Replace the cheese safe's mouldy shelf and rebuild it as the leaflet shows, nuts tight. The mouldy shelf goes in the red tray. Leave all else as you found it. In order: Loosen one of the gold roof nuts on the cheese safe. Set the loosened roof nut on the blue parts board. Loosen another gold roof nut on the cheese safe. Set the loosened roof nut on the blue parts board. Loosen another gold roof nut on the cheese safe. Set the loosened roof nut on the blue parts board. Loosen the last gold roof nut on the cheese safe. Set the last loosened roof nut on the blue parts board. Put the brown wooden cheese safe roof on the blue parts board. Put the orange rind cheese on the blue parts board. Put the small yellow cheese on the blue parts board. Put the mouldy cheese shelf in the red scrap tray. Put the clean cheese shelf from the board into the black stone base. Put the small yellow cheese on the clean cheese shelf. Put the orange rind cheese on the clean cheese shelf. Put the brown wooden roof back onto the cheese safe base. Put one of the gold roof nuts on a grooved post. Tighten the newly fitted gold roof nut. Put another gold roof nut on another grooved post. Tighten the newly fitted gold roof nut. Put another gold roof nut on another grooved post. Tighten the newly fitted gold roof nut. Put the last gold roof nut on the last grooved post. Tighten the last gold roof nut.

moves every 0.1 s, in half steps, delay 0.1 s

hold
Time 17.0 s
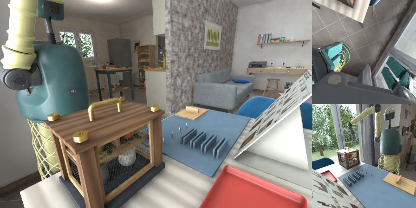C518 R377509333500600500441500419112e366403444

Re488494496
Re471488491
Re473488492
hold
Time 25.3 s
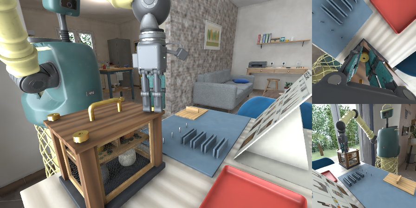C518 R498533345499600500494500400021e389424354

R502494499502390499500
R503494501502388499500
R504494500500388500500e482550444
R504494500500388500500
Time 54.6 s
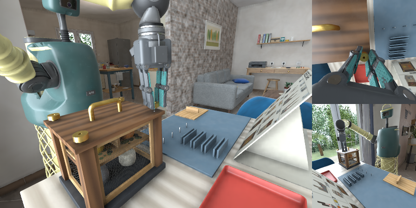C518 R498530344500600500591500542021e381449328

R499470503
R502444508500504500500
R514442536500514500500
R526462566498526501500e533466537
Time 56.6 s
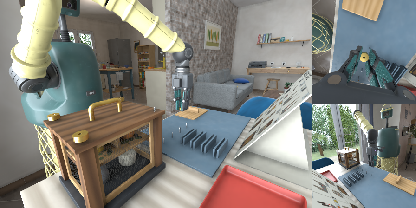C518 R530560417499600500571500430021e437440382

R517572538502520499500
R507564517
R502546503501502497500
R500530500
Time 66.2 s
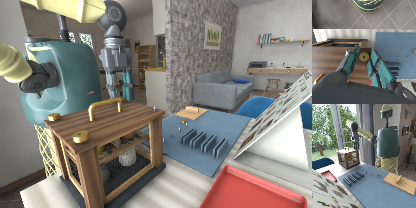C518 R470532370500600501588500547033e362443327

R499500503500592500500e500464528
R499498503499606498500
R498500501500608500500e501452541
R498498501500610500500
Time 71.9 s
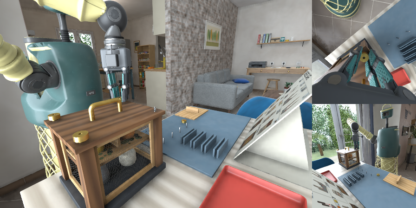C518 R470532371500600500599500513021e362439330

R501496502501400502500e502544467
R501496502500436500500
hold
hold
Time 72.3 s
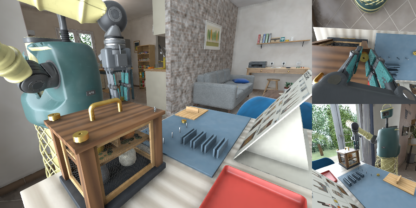C518 R470532371500600500582500558021e362445326

R501496502500500500500
hold
R501496502500500500512
R501496502500502500500
R501498502500506500500
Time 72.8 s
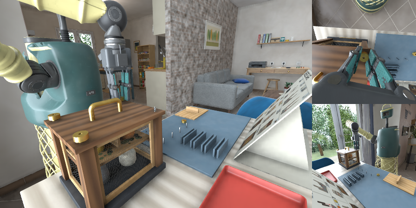C518 R470532371500600500582500557033e362445326

R501500502500514500500
R500500500500528500500
R498500501500560500500
R499500503502592499500e499466526
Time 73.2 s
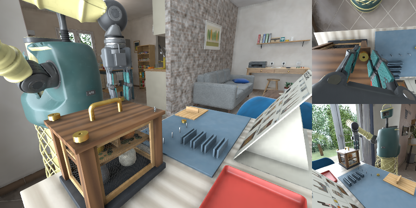C518 R470532371500600500591500542033e362443327

R501498502501606497500
R500500500500610500500e502454540
R498500501500610500500
R501500502500610500500e504448548
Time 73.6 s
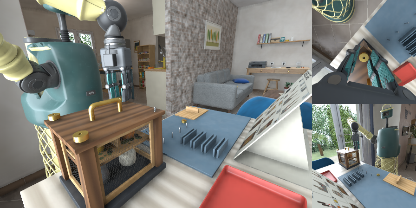C518 R470532371500600500589500455033e362432337

R500498500499610498500
R500498500499608498500
R499498503500610500500e512444565
R499500503500610500500
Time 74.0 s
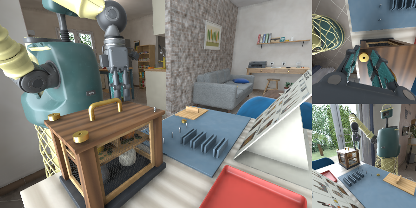C518 R470532371500600500526500403033e364419350

R500500500500610500500
R500498500500608500500e519448581
R500498500499608498500
R500500500499608498500e527454591
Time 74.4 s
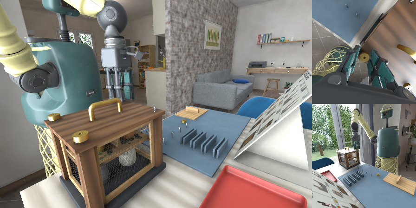C518 R470532371500600500446500416033e369407369

R498500501500610500500
R499500503500610500500
R501500502500610500500e537470601
R500500500500608500500
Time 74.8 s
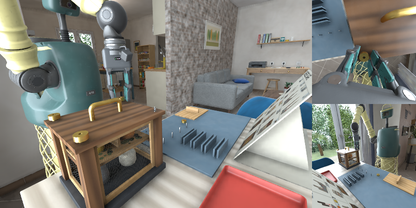C518 R470532371500600500403500474033e374401385

R499500498500608500500e541482599
R500500500499610498500
R499500503499608498500e546492600
R499500503500600500500
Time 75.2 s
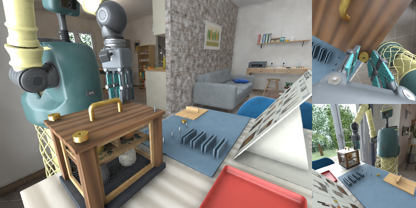C518 R470532371500600500422500563033e386396412

R500500500500562500500
hold
R499500498500502500500
hold
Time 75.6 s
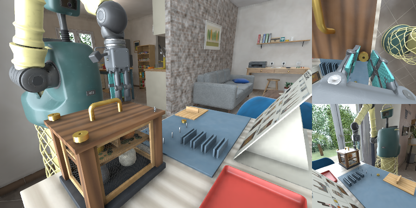C518 R470532371500600500443500582033e390397420

R501500502500500500479
R501500502500498500500
R498498501500494500500
R499498503500486500500e491500484
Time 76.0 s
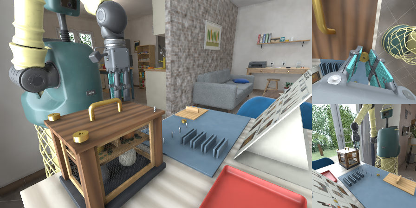C518 R470532370500600500441500581021e390397420

R499498503498472501500
R499498503500438500500
R499498503501406502500e457502409
R498498501501392502500
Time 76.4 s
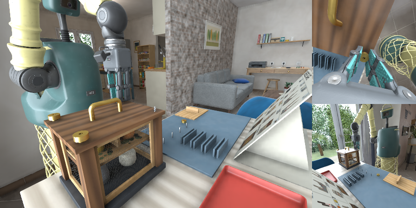C518 R470532371500600499418501557021e387396414

R499498503503390501500e450514388
R501498502503390501500
R501498502503390501500e456528387
R501496502501388502500
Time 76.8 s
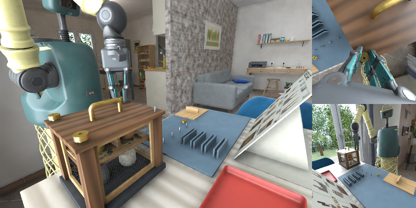C518 R470532371500600499406500467020e375400386

R501496502501390502500e462542390
R501496502501390502500
R501496502503390501500
R501496502503392501500e475556404
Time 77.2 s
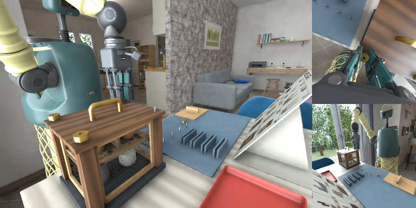C518 R470532371500600499461499408021e368410365

R501496502501390502500
R501496502501390502500e481560414
R501496502501390502500
R501496502503392501500
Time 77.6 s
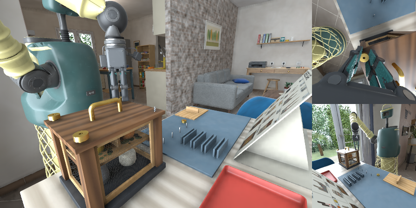C518 R470532371500600499543500410021e364422347

R501496502503392501500e488560435
R501494502500390500500
R503494501500390500500e494558446
R503494501501392502500
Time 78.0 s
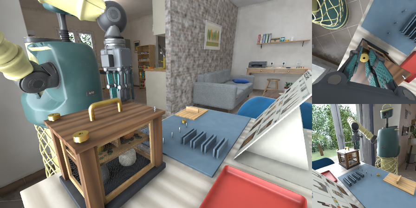C518 R469532371500600499592500462020e362431337

R503494501501392502500
R503494501500390500500e498548464
R503494501500398500500
R503494501500438500500
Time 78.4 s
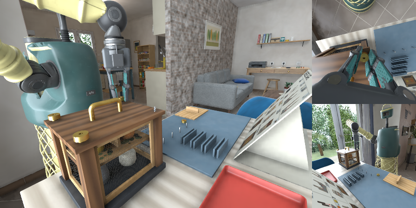C518 R469532371500600500591500541020e362442328

R503494501500478500500
R503494501500496500500
hold
hold
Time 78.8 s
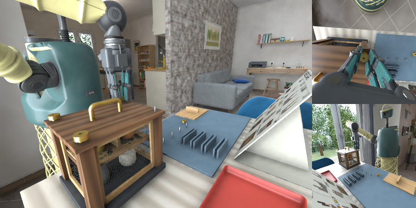C518 R469532371500600500581500558020e362446326

R503494501500504500512
R503494501500508500500
R501496502500514500500
R499500503500526500500e500494504
R499502503500560500500
